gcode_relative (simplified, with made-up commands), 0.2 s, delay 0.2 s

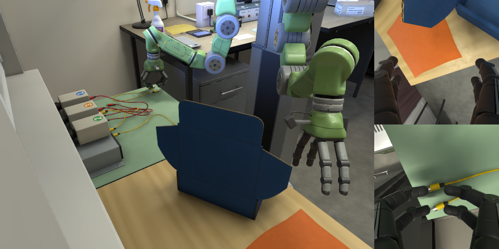R 324 -396 32, 4 -5 -100, 97 -23 5, 23, tips 18 -19 130, 18 19 131, -18 19 131, -18 -19 130. L 351 519 175, 22 26 -94, -48 -81 -34, 126, tips 18 74 147, 18 -74 147, -18 -74 147, -18 74 147. Base. Camera 838 744 619, -44 -71 -55, -84 54 -2

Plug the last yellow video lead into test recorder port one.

T1 G91 G1 X3.8 Y-9.8 Z-1.0 A4.3 B1.9 C-16.9 S23.3
T2 G91 G1 X-0.3 Y0.3 Z-0.1
